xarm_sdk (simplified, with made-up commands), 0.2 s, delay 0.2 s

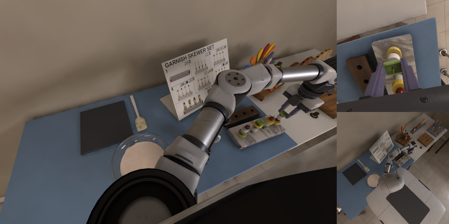R 392 -655 118, 1 0 -100, -100 4 -1, 27. Base. Head -22 52. Camera 240 -28 606, 57 -23 -79, -38 -93 0
arm.set_servo_cartesian([392.0, -654.6, 118.0, -179.7, -0.1, -92.3])
arm.set_gripper_position(211)
base.move(0.0, 0.0, 0.0)
head.move(-22.0, 52.0)

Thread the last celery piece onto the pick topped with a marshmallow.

arm.set_servo_cartesian([391.8, -654.6, 118.2, -179.7, -0.1, -92.3])
arm.set_gripper_position(311)
base.move(0.1, 0.0, 0.0)
